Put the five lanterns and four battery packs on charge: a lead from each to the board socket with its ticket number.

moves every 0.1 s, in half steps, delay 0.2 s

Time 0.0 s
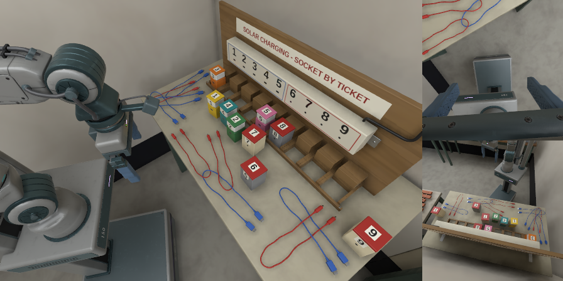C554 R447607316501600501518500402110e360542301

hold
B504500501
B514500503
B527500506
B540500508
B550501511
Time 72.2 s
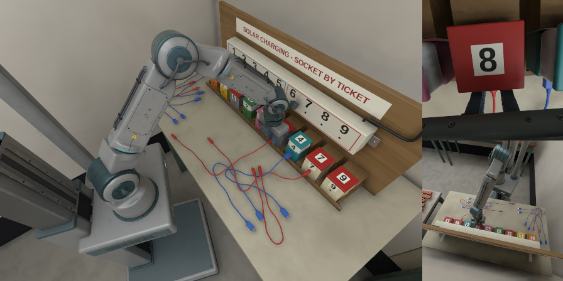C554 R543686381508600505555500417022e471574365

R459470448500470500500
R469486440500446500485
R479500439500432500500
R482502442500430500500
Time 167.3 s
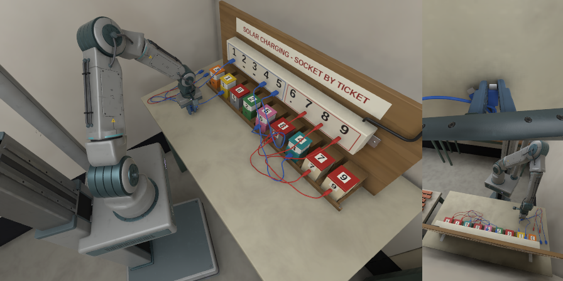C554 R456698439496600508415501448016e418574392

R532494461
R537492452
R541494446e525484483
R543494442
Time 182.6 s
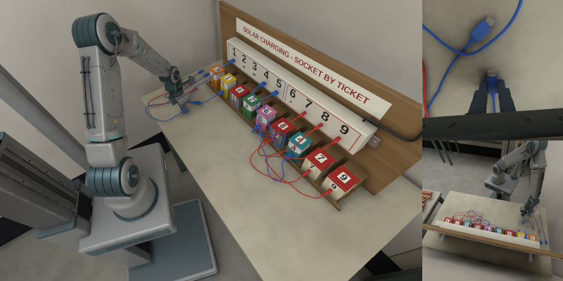C554 R446695440508600506560500420016e420569387

R538396481e506452438
R552398478e513458438
R572418472499502502500e523468448
R589440464
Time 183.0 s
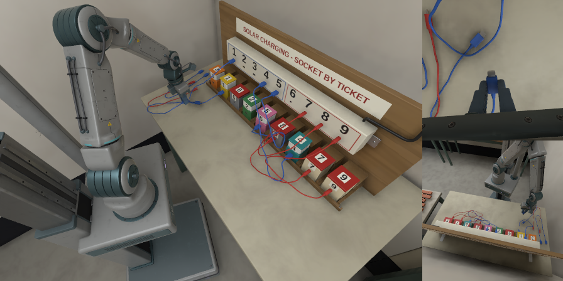C554 R452676437508600506560501420016e420560376

R604468459500504500500
R610488456
R610500456498504499500
R610504456
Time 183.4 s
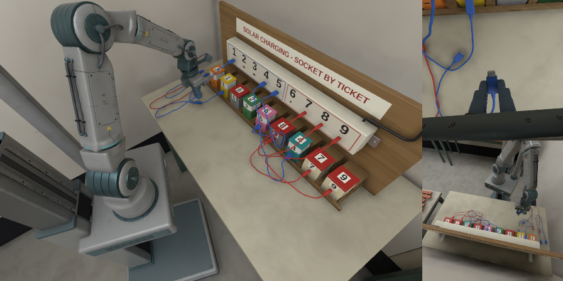C554 R469665430507600506558501419016e426555367

R607518458500502500500
R599540459500502500500
R582568467501502498500
R563588476501502498500
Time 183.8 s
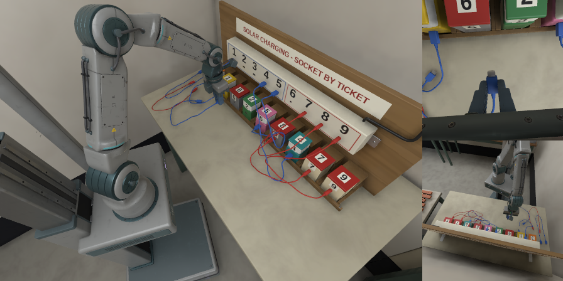C554 R495667420507600506556501417016e437557367

R551586487
R546568498
R539538510
R529514514
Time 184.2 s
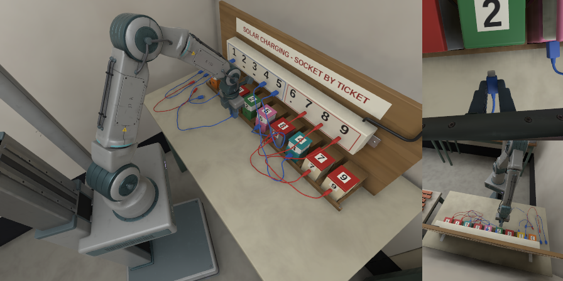C554 R509684415508600505555500417016e450565373

R517502511
R508500505
hold
hold
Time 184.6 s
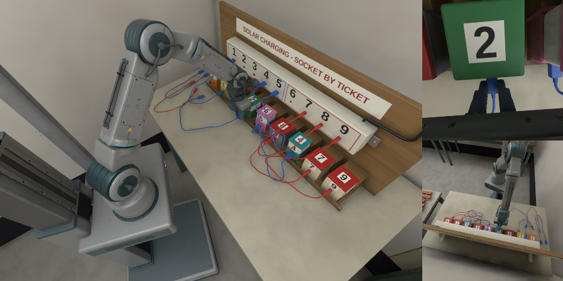C554 R514688417508600506555500417016e455571376

hold
R505500503500502500500
R510500506
R515500507
R515500507
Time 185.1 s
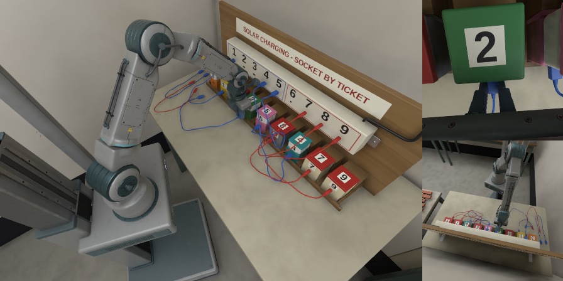C554 R514688418508600506555500417016e456571377

R514500509
R514500511
R515500510
R517500511
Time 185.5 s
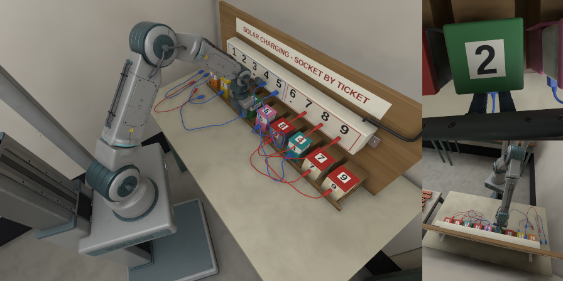C554 R517688419508600505555500416016e457573377

hold
R512502507
hold
hold
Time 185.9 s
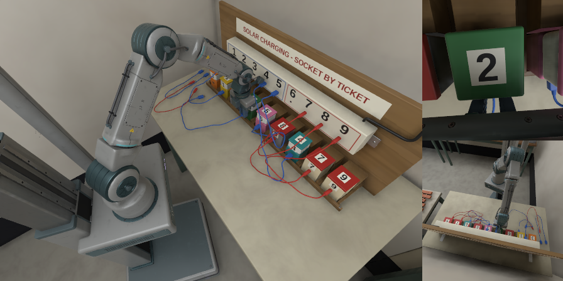C554 R518688420507600505555500416016e458574378

R502500504
R497500501
hold
R498498499500500500511
hold
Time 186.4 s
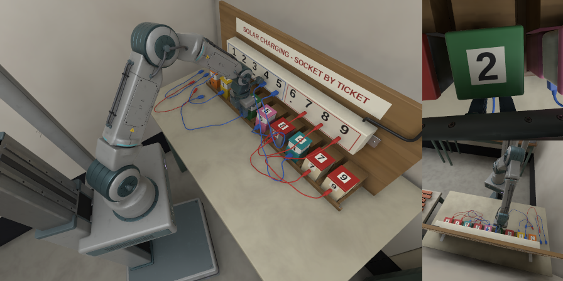C554 R518688420508600505555500416016e458574378

hold
hold
R500498500
R497484498
R490468494e479480492
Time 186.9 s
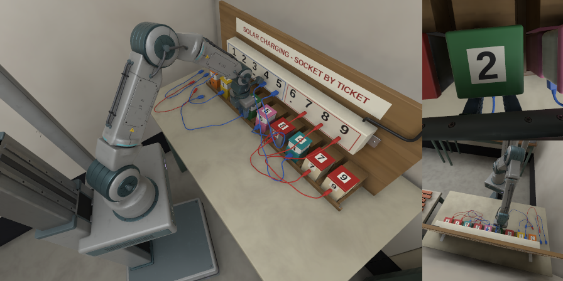C554 R518688420508600505555500416027e458573378

R464454482
R437446477500502500500
R412440494500506500500
R396438519500510500481
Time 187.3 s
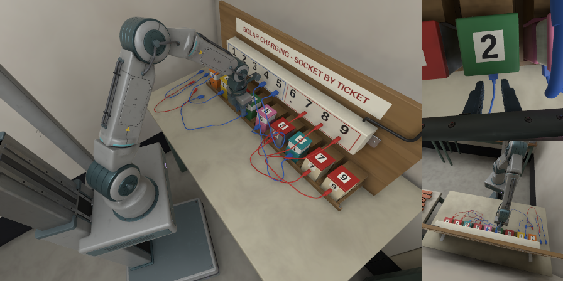C554 R513680418508600505555500416027e453569375

R386440535500512500500
R387440537500512500500
R390448547499514502500
R397464563499516502500
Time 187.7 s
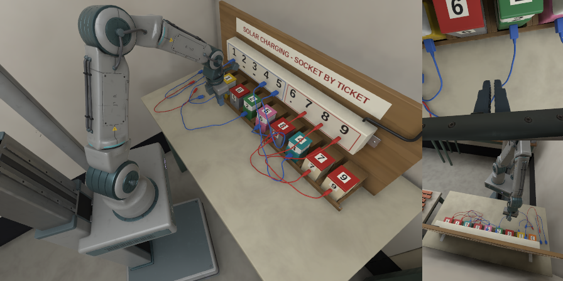C554 R490667422509599506548501412005e437558369

R416500584499516502500
R439532601500516500500
R461558610500514500500e480566592
R476570610500514500500
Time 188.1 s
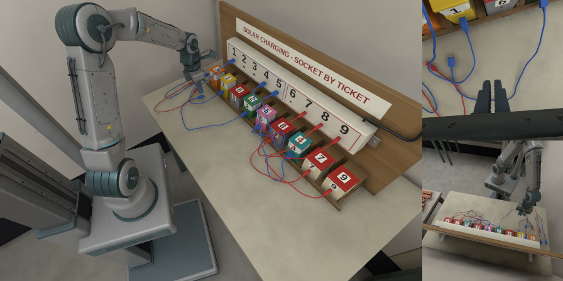C554 R471663437508600504538501407005e426557370

R484574601500512500500
R491572589502510501500
R497562557502506501500
R503548525
